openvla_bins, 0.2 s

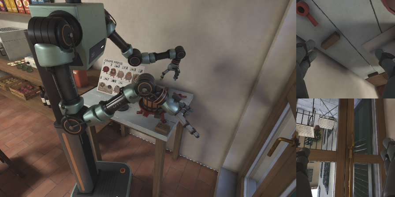R 170 90 625, 77 59 26, 5 -46 88, 126, tips 0 -75 146, 12 74 147, -12 74 147. L 162 -162 1275, -25 68 69, -91 8 -41, 108, tips 0 63 145, 12 -61 147, -12 -62 147. Base. Camera 730, 2 -85 -53

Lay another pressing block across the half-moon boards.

128 128 128 128 128 128 255 128 128 128 128 128 128 128 128 128 103 118 167 128 125 128 218 128 128 128 128 128 128 128 128 128 128 128 128
